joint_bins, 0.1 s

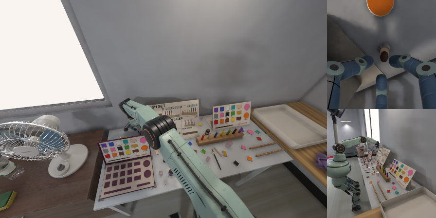R joints -27 64 39 -13 69 8, 612 279 53, 5 -13 -99, 92 39 -1, 29, tips 0 -23 146, 19 11 147, -19 11 147. Torso joints 255. Base. Camera 56 193 730, 73 -15 -67, -20 -98 0

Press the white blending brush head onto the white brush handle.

128 132 124 128 128 128 53 128 128 128 128 128 128 128 128 128 128 128 128 128
